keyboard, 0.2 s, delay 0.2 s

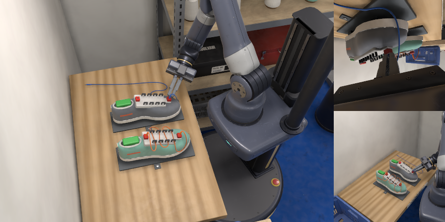R 16 1127 852, -39 43 -81, 92 26 -31, 4. Base. Camera 1239, 0 83 56, 100 0 0

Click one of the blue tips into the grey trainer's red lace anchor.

> f1 z12
